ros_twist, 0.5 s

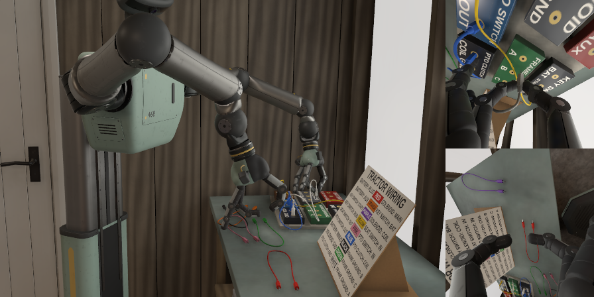R 500 -134 235, 37 9 -93, -88 -28 -38, 22, tips 0 -21 129, 23 103 129, 0 19 131, -23 103 129. L 463 577 113, 23 -31 -92, 65 76 -9, 4, tips 0 12 144, 23 -78 145, 0 -10 146, -23 -84 143. Base. Camera 846 -1203 606, -39 90 -19, 92 40 1

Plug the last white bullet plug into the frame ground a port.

right_twist: {linear: {x: -0.001, y: 0.000, z: 0.000}, angular: {x: 0.00, y: 0.00, z: 0.00}}
right_gripper: {position: 0.022}
right_thumb: {thumb_x: 0.000, thumb_y: 0.000, thumb_z: 0.000}
right_index: {index_x: 0.000, index_y: 0.000, index_z: 0.000}
right_middle: {middle_x: 0.000, middle_y: 0.000, middle_z: 0.000}
right_ring: {ring_x: 0.000, ring_y: 0.000, ring_z: 0.000}
left_twist: {linear: {x: -0.001, y: 0.000, z: -0.007}, angular: {x: 0.00, y: 0.00, z: 0.00}}
left_gripper: {position: 0.000}
left_thumb: {thumb_x: 0.000, thumb_y: 0.000, thumb_z: 0.000}
left_index: {index_x: 0.000, index_y: 0.000, index_z: 0.000}
left_middle: {middle_x: 0.000, middle_y: 0.000, middle_z: 0.000}
left_ring: {ring_x: 0.000, ring_y: 0.000, ring_z: 0.000}
cmd_vel: {linear: {x: 0.000, y: 0.000}, angular: {z: 0.000}}
